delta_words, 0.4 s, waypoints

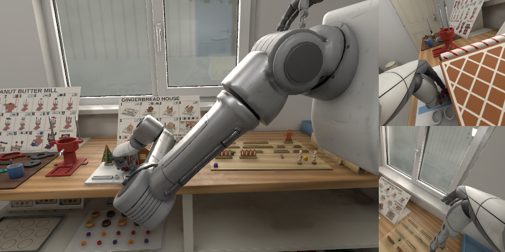R 386 -114 922, -30 94 13, -20 -19 96, 104, tips 9 -10 133, 25 112 135, 7 113 135, -11 113 131. L -265 402 820, -5 94 33, 100 2 9, 8, tips 16 -32 134, 17 -65 136, 7 -48 68, -11 -46 60. Base. Camera 1281, -1 27 96, 100 2 0

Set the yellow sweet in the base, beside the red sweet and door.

R right 0 L right 13 up 65 near 21 cw 2 open 15t498509500i499487500m500501508r500503510 B500500500
